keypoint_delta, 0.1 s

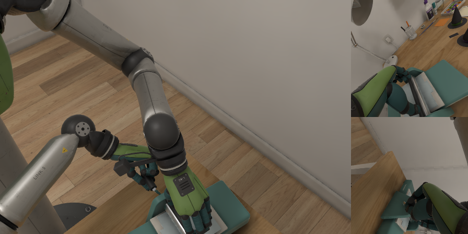R -65 742 428, 34 76 -55, 85 0 53, 0, tips 14 43 123, 17 51 125, 6 45 63, -10 42 56, -22 42 51. L 12 731 336, -1 100 1, -53 -1 85, 75, tips 13 0 124, 22 -89 126, 4 -91 126, -13 -93 122, -27 -94 108. Camera 849, 0 75 66, 100 0 0

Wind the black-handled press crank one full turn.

R513493509502500502502500502t508536478i509461473m500500500r499500500l500500500 L500513504509501485494498510t502494501i499500500m500499500r500500500l500500500
